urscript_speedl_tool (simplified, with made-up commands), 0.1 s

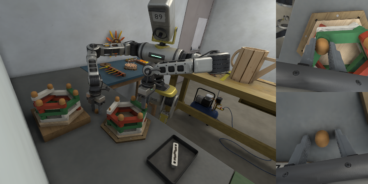R -214 540 699, 0 100 0, 84 0 -54, 50. L 76 425 632, 0 100 0, -53 0 -85, 25. Base. Camera 553, 4 48 88, 100 -9 0

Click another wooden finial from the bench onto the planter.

right: speedl(in_tool([0.000, 0.001, 0.003, 0.00, 0.00, 0.00]), a=5)
right: rq_move(231)
left: speedl(in_tool([0.000, 0.000, 0.000, -0.04, -0.01, 0.00]), a=5)
left: rq_move(138)
set_base([0.000, 0.000, 0.00])
